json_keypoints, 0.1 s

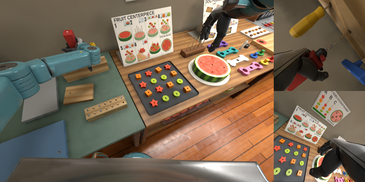R 494 -240 1142, -1 0 -100, 100 0 -1, 58, tips 15 10 124, 21 83 125, 4 83 125. L 666 395 1003, 6 99 -10, -100 6 -2, 0, tips 20 -24 125, 20 -40 107, 6 -31 87. Base. Camera 133 1 1366, 56 1 -83, 2 -100 0
{"right": {"points": [495.6, -239.4, 1262.2, 455.6, -239.9, 1142.5, 533.4, -239.9, 1141.8], "thumb": [14.8, 10.2, 124.2], "index": [20.9, 82.8, 125.5], "middle": [4.5, 83.3, 125.1]}, "left": {"points": [658.6, 275.9, 1014.9, 655.9, 395.7, 1003.1, 675.9, 394.5, 1003.4], "thumb": [20.0, -24.1, 125.4], "index": [20.0, -39.6, 107.1], "middle": [5.7, -30.9, 86.6]}, "base": [0.0, 0.0, 0.000]}

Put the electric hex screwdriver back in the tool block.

{"right": {"points": [495.7, -239.4, 1262.4, 455.4, -239.9, 1142.8, 533.7, -239.9, 1142.1], "thumb": [14.7, 10.5, 124.1], "index": [20.9, 83.0, 125.5], "middle": [4.6, 83.5, 125.1]}, "left": {"points": [658.9, 276.1, 1015.8, 656.2, 395.9, 1004.3, 676.3, 394.7, 1004.7], "thumb": [22.0, -43.9, 122.6], "index": [19.8, -33.2, 102.7], "middle": [6.2, -24.4, 72.0]}, "base": [0.1, 0.0, 0.000]}
